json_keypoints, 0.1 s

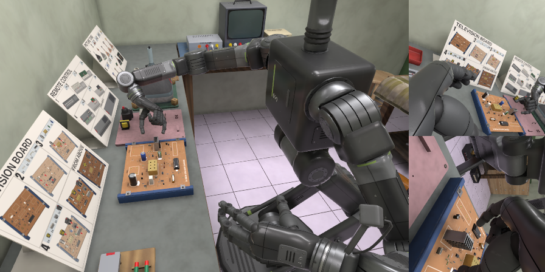R 495 -208 84, 9 65 -76, -99 12 -1, 43, tips 15 6 124, 15 87 125, 6 43 73, -10 41 64, -21 39 58. L 277 352 281, 9 -96 -27, -99 -8 -7, 96, tips 15 12 123, 21 -106 124, 4 -106 125, -13 -107 122, -28 -104 102. Base. Camera 414 658 685, -11 -79 -60, -99 15 -1
{"right": {"points": [484.3, -286.0, 175.1, 526.3, -212.0, 84.7, 463.4, -204.4, 83.9], "thumb": [15.2, 6.4, 124.1], "index": [14.9, 86.6, 125.0], "middle": [6.5, 43.0, 72.9], "ring": [-10.1, 40.6, 64.3], "little": [-21.1, 38.6, 57.7]}, "left": {"points": [265.9, 467.2, 312.4, 219.3, 347.6, 276.6, 334.7, 356.5, 284.7], "thumb": [15.0, 12.0, 123.1], "index": [21.1, -105.7, 124.2], "middle": [4.0, -106.2, 125.3], "ring": [-12.6, -106.9, 121.5], "little": [-28.1, -104.4, 102.2]}, "base": [0.0, 0.0, 0.000]}

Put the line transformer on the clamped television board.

{"right": {"points": [487.8, -322.1, 177.1, 546.0, -259.4, 87.0, 485.9, -237.1, 86.6], "thumb": [15.4, 5.6, 123.9], "index": [14.9, 87.0, 124.9], "middle": [6.5, 43.4, 73.6], "ring": [-10.1, 40.3, 65.0], "little": [-21.3, 38.7, 58.9]}, "left": {"points": [265.7, 466.4, 312.9, 219.2, 346.8, 276.8, 334.5, 355.7, 285.0], "thumb": [15.0, 11.9, 123.1], "index": [21.1, -105.6, 124.2]}}
